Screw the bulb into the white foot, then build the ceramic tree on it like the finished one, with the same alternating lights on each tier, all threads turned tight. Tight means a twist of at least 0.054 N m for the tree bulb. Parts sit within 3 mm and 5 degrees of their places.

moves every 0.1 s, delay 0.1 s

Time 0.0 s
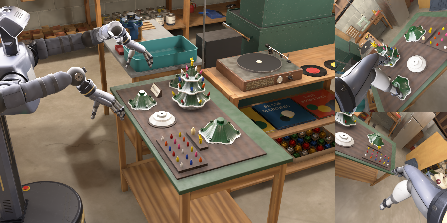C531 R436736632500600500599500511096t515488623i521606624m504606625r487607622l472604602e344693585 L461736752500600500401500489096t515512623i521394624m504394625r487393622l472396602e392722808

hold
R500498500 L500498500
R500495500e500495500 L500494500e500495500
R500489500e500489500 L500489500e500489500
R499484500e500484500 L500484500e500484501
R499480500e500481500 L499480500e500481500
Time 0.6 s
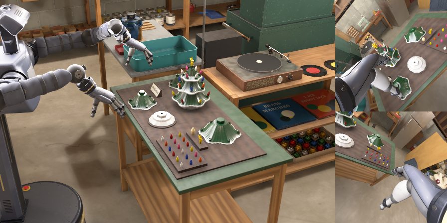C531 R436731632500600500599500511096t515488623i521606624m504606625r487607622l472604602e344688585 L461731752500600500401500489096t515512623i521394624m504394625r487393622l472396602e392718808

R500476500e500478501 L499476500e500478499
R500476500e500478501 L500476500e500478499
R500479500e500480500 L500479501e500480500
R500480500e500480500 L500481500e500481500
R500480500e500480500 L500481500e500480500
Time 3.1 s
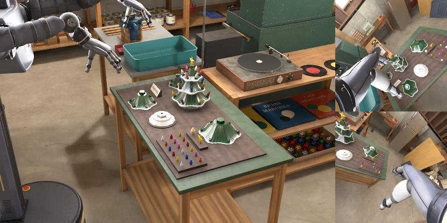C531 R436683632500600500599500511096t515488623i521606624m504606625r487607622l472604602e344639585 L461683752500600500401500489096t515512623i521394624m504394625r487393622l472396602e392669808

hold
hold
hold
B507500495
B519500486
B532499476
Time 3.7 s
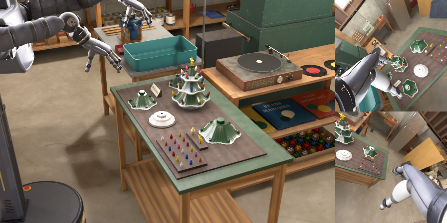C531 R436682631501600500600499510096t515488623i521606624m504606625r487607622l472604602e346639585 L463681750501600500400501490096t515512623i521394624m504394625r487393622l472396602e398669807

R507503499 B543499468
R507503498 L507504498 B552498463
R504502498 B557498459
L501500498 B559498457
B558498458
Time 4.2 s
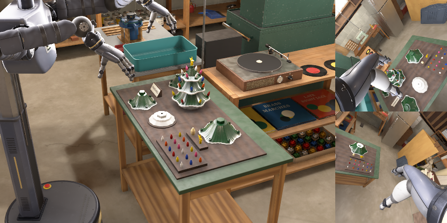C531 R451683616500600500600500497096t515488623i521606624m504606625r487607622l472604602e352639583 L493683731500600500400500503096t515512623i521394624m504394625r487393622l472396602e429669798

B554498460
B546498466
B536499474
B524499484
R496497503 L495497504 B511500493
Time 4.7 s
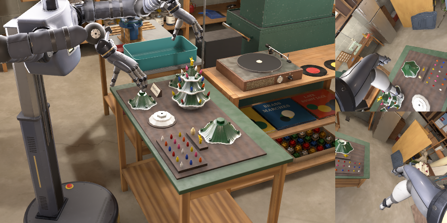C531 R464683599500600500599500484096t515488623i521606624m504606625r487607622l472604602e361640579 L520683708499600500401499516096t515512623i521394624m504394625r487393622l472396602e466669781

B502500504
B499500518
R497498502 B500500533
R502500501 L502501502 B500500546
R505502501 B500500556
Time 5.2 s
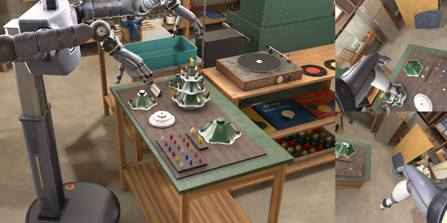C531 R472682608500600500600500492096t515488623i521606624m504606625r487607622l472604602e374639579 L519682721500600500400500508096t515512623i521394624m504394625r487393622l472396602e463669789

R504501502 B500500565
L499499503 B500500570
B500500573
B500500572
B500500568
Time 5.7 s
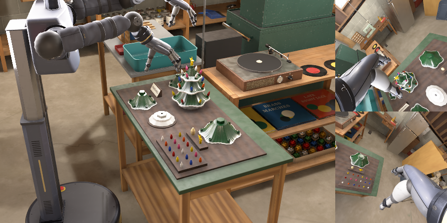C531 R494683638500600500599500516096t515488623i521606624m504606625r487607622l472604602e401639585 L513682759500600500401500484096t515512623i521394624m504394625r487393622l472396602e445669809

B500500560
B500500550
B500500539
R498499499 L499499498 B500500525
R498499498 B500500511
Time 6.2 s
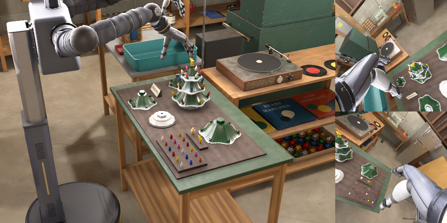C531 R507683665500600500594500535096t515488623i521606624m504606625r487607622l472604602e428639596 L502682788500600500406500465096t515512623i521394624m504394625r487393622l472396602e423669824

R499500497 L501499497
hold
L501500498
hold
hold
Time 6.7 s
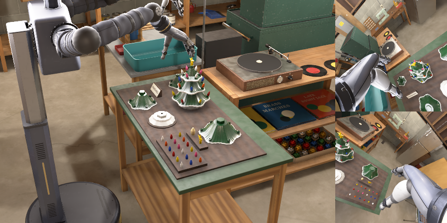C531 R507683665500600500593500536096t515488623i521606624m504606625r487607622l472604602e430639597 L501682788500600500407500464096t515512623i521394624m504394625r487393622l472396602e421669825

hold
Rr500499500
Ri501500500m501500500r500482501l500495503
Ri502500500r501452490l503467506
Ri502500500m502500500r502438461l507440489
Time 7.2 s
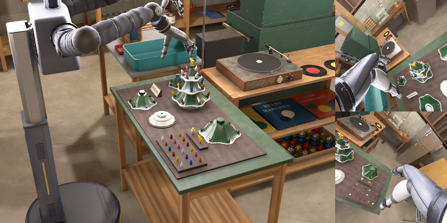C531 R507683666500600500593500536096t515488623i522605624m504606625r488595623l472601604e430639597 L501682788500600500407500464096t515512623i521394624m504394625r487393622l472396602e421669825

Rr502456449l507443460
Rl502471455
Rr501498481
Rl501501489
Rr500500495l501500495
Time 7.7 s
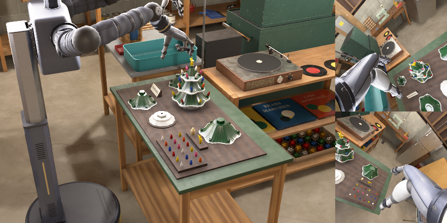C531 R507682666500600500593500536096t515488623i523606624m506606625r490540569l478540563e430639597 L501682788500600500407500464096t515512623i521394624m504394625r487393622l472396602e421669825

R500500499
R502501496
R504502491501501499500
R506504486501502499500
R508507483501502498500e501526491
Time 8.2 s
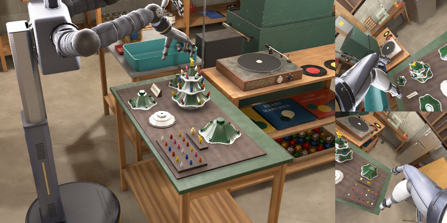C531 R508683663501600501594499535096t515488623i523606624m506606625r490540566l479539559e429641596 L501682788500600500407500464096t515512623i521394624m504394625r487393622l472396602e421669825

R509511480502502498500
R511514480502502499500
R512518481502501499500e504540494
R512523484502501499500e506549495
R513527489502500500500e510551502
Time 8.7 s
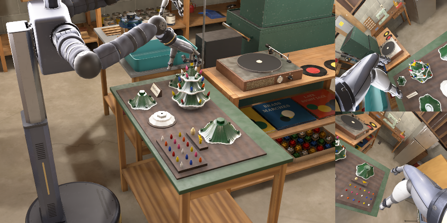C531 R514691653503600505595495532096t515488623i523606624m506606625r490540566l479539559e430659591 L501682788500600500407500464096t515512623i521394624m504394625r487393622l472396602e421669825

R514530495501499501500e513549506
R513534502501498501500e515553512
R514533512501497501500e518553518
R514532521500495501500e522547524
R513530530499493501500e523544529
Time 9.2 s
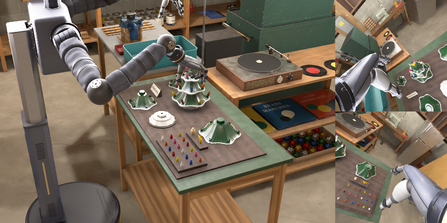C531 R521708654501600508594496535096t515488623i523606624m506606625r490540566l479539559e437688596 L501682788500600500407500464096t515512623i521394624m504394625r487393622l472396602e421669825

R512526536499493501500e525540534
R510522542499492501500e525535538
R509517545498491500500e524529539
R506512546498491500500e522522539
R504507545498491499500e520517538
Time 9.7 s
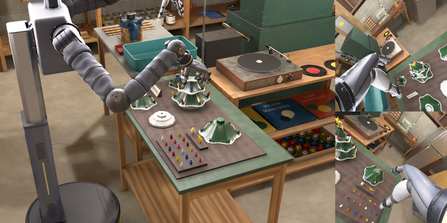C531 R527721676498600505587499549096t515488623i523606624m506606625r490540566l479539559e451708615 L501682788500600500407500464096t515512623i521394624m504394625r487393622l472396602e421669825

R503504542498492499500e517513535
R501502536498493499500e515509531
R500499530498494499500e511506525
R500499523498495499500e508503519
R500499515499497499500e505502513
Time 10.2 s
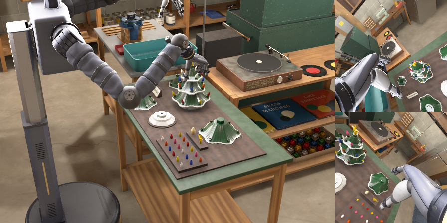C531 R528722696499600501579500561096t515488623i523606624m506606625r490540566l479539559e460715633 L501682788500600500407500464096t515512623i521394624m504394625r487393622l472396602e421669825

R499499507500498499500
R499499502
hold
hold
R500507500t500507501i500489501m500492500 L496499503
R500516500t500512501i500485501m500488500 L492499506
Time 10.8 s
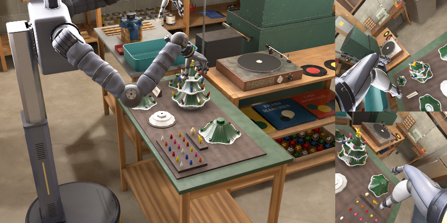C531 R528722698500600500578500563096t515488623i523606624m506606625r490540566l479539559e461715637 L501682788500600500407500464096t515512623i521394624m504394625r487393622l472396602e421669825

R499527500t500512501i501487500m500488500 L486500510
R499535500t500513500i501489500m500488500 L480500513
R499543499t500512500i500488500m500488500 L475500517
R499548499500501500500t500513500i500487500m500488500 L471500520
R499551499t500512500i500488500m500488500 L468500523
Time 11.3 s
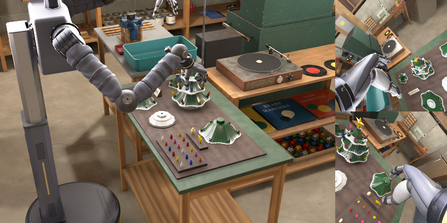C531 R528738698500600500578500563065t515506624i524585625m506588625r490540566l479539559e455721635 L493682794500600500407500464096t515512623i521394624m504394625r487393622l472396602e415671832

R500551500t500511500i500495500m500488500 L467500523
R500551500t500509500i500495500m500495500 L467500523
R499551499t500502500m500495500 L467500523
R499551499t500503500 L469500522e468501518
R499549499t500507499i499496500m500495499 L471500520e467500517
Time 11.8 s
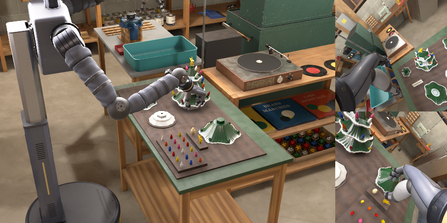C531 R528766698499600500578500562038t515521624i524572625m506574625r490540566l479539559e447730635 L475682806500600500407500464096t515512623i521394624m504394625r487393622l472396602e399674844

R500543499t500502500i500499500m500499500 L476500517
R500536500 L481500514
R500526500 L487499510
R499517500i500501500 L491500506
R500508499
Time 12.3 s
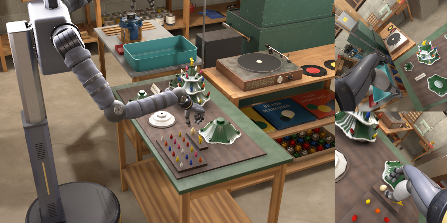C531 R528787698499600500578500562033t515523624i524571625m506571625r490540566l479539559e443735639 L463682815500600500407500464096t515512623i521394624m504394625r487393622l472396602e385675850

L499500501
hold
L500500500
hold
hold
R500505500
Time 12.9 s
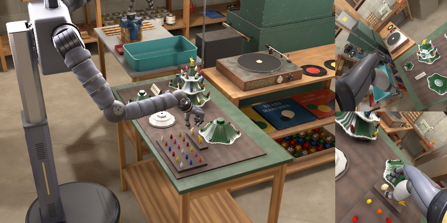C531 R528790698500600500578500562034t515523624i524571625m506571625r490540566l479539559e443735640 L462682816500600500407500464096t515512623i521394624m504394625r487393622l472396602e384675850

R500510501
R500512501
R500512500
R500511500
R500509500499500499500
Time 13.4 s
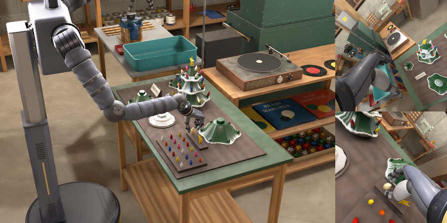C531 R528795698500600500578500562034t515523624i524571625m506571625r490540566l479539559e442736641 L462682816500600500407500464096t515512623i521394624m504394625r487393622l472396602e384675850

R500507500
R500507500
R500504500
hold
hold
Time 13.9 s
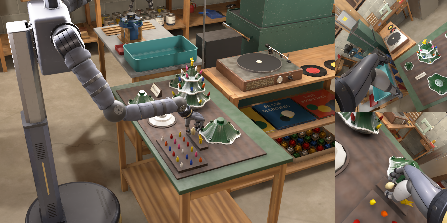C531 R528798698501600499578500562034t515523624i524571625m506571625r490540566l479539559e442737643 L462682816500600500407500464096t515512623i521394624m504394625r487393622l472396602e384675850

Rt500504500i500496500m500496500
Rt500505500i500495500m500495500
Rt500505500i500495500m500495500
Rt500505500i500495500m500495500
Rt500504500i500495500m500495500
Rt500504500i500495500m500495500
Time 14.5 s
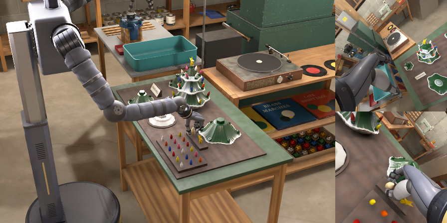C531 R528798698501600499578500562021t515529624i524565625m506565625r490540566l479539559e442737643 L462682816500600500407500464096t515512623i521394624m504394625r487393622l472396602e384675850

Rt500504500i500495500m500495500
Rt500500499i500499500m500495500
Rt500504499i500498499m500498499
Rt501509498i499497499m500498498r500500498l500500498
Rt501512497i499496499m500497498r500500497
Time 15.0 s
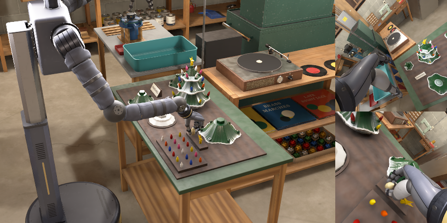C531 R528798698501600499578500562016t515530624i524561625m506561626r490540566l479539559e442737643 L462682816500600500407500464096t515512623i521394624m504394625r487393622l472396602e384675850

Rt501509498m500497498r500500497l501500497
R500499500i499495498m500495498r500500497
R500493500t500508498r500500497l501501498
R499487500r500500497l501501498
R497486503500499500500t501510498r500500497l500500498
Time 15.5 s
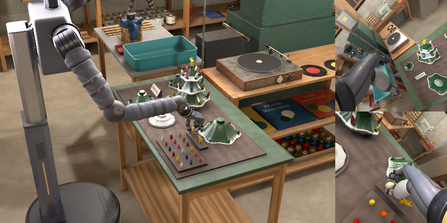C531 R528796698501600499578500562015t515531624i524561625m506561625r490540561l479540556e442737642 L462682816500600500407500464096t515512623i521394624m504394625r487393622l472396602e384675850

R493488506500497500500t501510497l500500498
R488490511500493501500r500501497l500500498
R484492516500489501500i499495499l500501498
R481492520500486500500l500501498
R478492522501484500500t501510497m500495498r500501499
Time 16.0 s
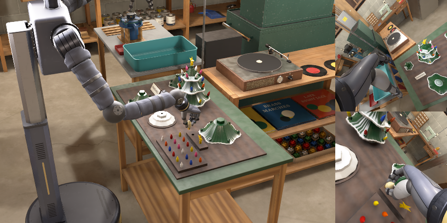C531 R522790703500600499570500572015t515532624i524561625m506561625r490541557l478541552e442736640 L462682816500600500407500464096t515512623i521394624m504394625r487393622l472396602e384675850

R477492523501483500500i499494498r500501499l500501499
R477492523500482500500
R477492523500482501500t501511497r499501499
R477493523500482501500r499502499
R477494523500483500500m500494498
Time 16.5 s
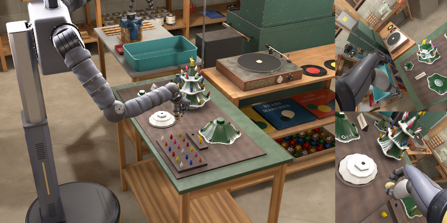C531 R510786716500600500543500590015t515531624i523561625m506561625r490542556l478542551e443735640 L462682816500600500407500464096t515512623i521394624m504394625r487393622l472396602e384675850

R476494524500483500500t501512497
R476494524500483501500
R477494523501483501500
R478496522501484500500
R480497520500485500500
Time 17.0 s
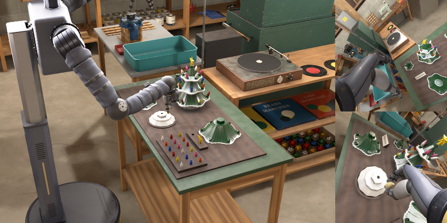C531 R497783729500600500512500599014t515531624i523561625m507561625r490543556l478542551e445735644 L462682816500600500407500464096t515512623i521394624m504394625r487393622l472396602e384675850

R483499517500489501500
R486501513500493501500
R492506508
R498508503
R500506499
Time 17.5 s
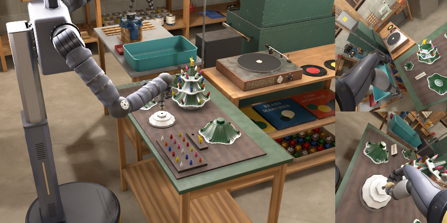C531 R490784736500600500497500600014t515531624i523561625m507561625r490543556l478542551e446736649 L462682816500600500407500464096t515512623i521394624m504394625r487393622l472396602e384675850

R500502499
hold
hold
R500503499
R500507499500500499500
R500507499
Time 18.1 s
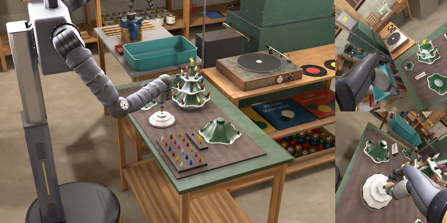C531 R490786736500600500497500600014t515531624i523561625m507561625r490543556l478542551e446736649 L462682816500600500407500464096t515512623i521394624m504394625r487393622l472396602e384675850

R499506499
R500504500
R500504500
hold
hold
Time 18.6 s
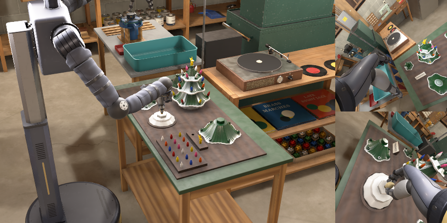C531 R490789735501600500497500600014t515532624i524561625m507561625r490543556l478542551e445737649 L462682816500600500407500464096t515512623i521394624m504394625r487393622l472396602e384675850

R500502500
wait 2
R500501500500507500500
R500501500500517501500
R500501499500531501500
R500501500500542500500e467519502
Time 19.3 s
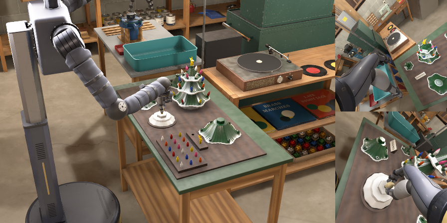C531 R490789736500600500509500600014t515532624i524561625m507561625r490543556l478542551e443738648 L462682816500600500407500464096t515512623i521394624m504394625r487393622l472396602e384675850

R500501500500546500500
R500501500500547500500
R500501500499548499500
R500501500499549500500e475512529
R500501500500548500500e499502520
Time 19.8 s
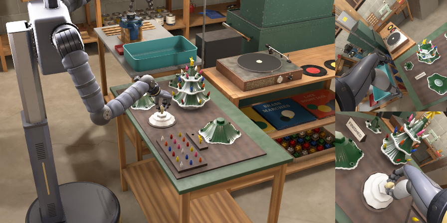C531 R489789736500600500579500561014t515532624i524561625m507561625r490543556l478542551e423749656 L462682816500600500407500464096t515512623i521394624m504394625r487393622l472396602e384674850

R500501500500548499500t503511497m499493497e515497517
R500501499499548499500e520494524
R501501499499548500500e511496536
R501500500500548500500
R501500500500546500500m500496499
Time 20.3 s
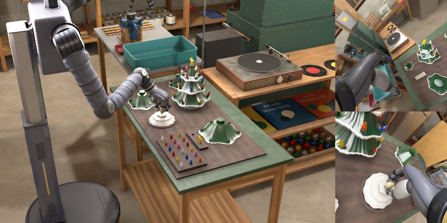C531 R490789735500600500597500476014t516531625i524561625m506560625r490543556l478542551e427748670 L462682816500600500407500464096t515512623i521394624m504394625r487393622l472396602e384674850

R500501500499535500500e504492536
R500501500499523500500e511492519
R501501499500512500500
hold
hold
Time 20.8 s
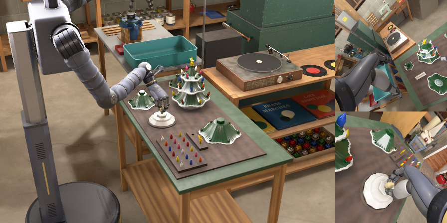C531 R489789736500600500570500428014t516531624i524561625m506560625r490543556l478542551e428746685 L462682816500600500407500464096t515512623i521394624m504394625r487393622l472396602e384675850

hold
Rt500509497i500496499m500496498
Rt500503499i500499499m500499499
Rt500499500i500501500m500501500
Rt500498500i500503500m500503500
R500500500t500497500i500504500m500504500
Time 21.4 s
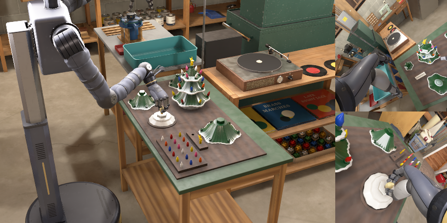C531 R490789735500600500569500428017t516529625i524562625m506561625r490543556l478542551e428746685 L462682816500600500407500464096t515512623i521394624m504394625r487393622l472396602e384675850

Rt500496500i500505500m500505500
Rt500495500i500506500m500507500r500498504l501498503
Rt500497500r500499503l500499503
Rr500498507l501498505
Rr500499504l500499503
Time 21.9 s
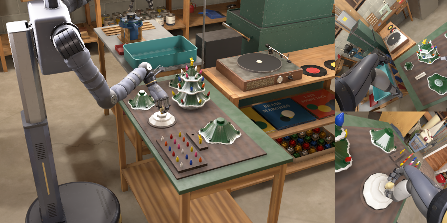C531 R490789735500600500569500428030t516524624i524569625m506569625r490542559l478541554e428746685 L462682816500600500407500464096t515512623i521394624m504394625r487393622l472396602e384675850

R500500500500499500500r500500504
R500500500500492500500r500500502l500500502
R500500499500483500500r500500502
R500500499500469500500m501500500r500500502
R500499499500457500500r500500502l501500502e508502452
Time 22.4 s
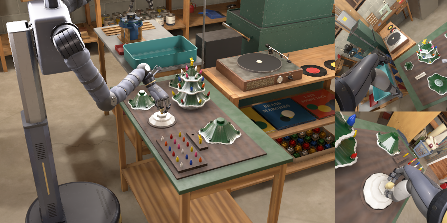C531 R490789736500600500582500442030t515524624i524569625m506570625r490541564l478539558e428747682 L462682816500600500407500464096t515512623i521394624m504394625r487393622l472396602e384675850

R500499499500452500500
R500500499500450500500r500499501
R500500500501450500500e519486448
R500500501501450500500
R500500500501450501500
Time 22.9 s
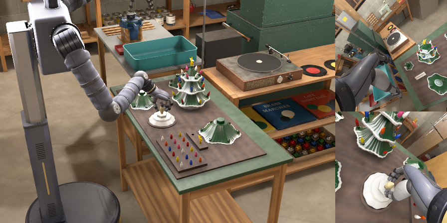C531 R490789735500600499596500529030t515524624i524569625m507570625r490540566l479539559e435744655 L462682816500600500407500464096t515512623i521394624m504394625r487393622l472396602e384674850

R500499500501450501500
R501499499501452500500
R501499500501454500500
R502499500501457501500
R502499500500459501500
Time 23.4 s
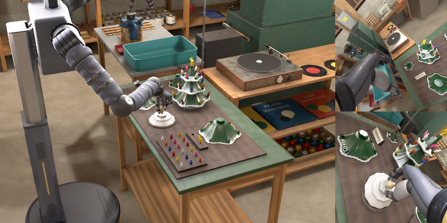C531 R489790735500600499536501593030t515524624i524569625m507570625r490540566l479539559e451729640 L462682816500600500407500464096t515512623i521394624m504394625r487393622l472396602e384674850

R502499500500460500500e524479513
R501499501501459500500
R501499501501458501500
R500499500500455501500
R501499500500452500500
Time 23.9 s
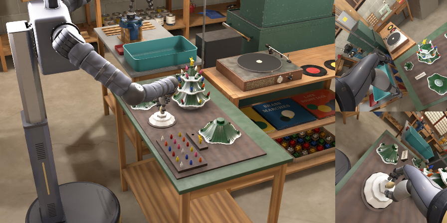C531 R490790735500600499460501592030t515524624i524569625m507570625r490540566l479539559e462720648 L462682816500600500407500464096t515512623i521394624m504394625r487393622l472396602e384674850

R500499501500450500500
R500499501500450500500
R500500501500450500500e507484558
R500500500499449500500
R500499500499449499500
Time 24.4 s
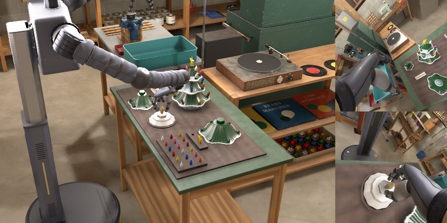C531 R490789736500600501403500523030t515524624i524569625m507570625r490540566l479539559e468715675 L462682816500600500407500464096t515512623i521394624m504394625r487393622l472396602e384674850

R500500500499451499500
R501500499499462500500
R501499499499475500500
R500500499499487499500
hold
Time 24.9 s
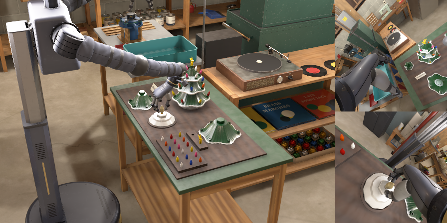C531 R490789736499600500410500456030t515524624i524569625m507570625r490540566l479539559e465710697 L462682816500600500407500464096t515512623i521394624m504394625r487393622l472396602e384674850

hold
R500500500500500500500
R500500500
hold
Rt500504500i500498500m500497500
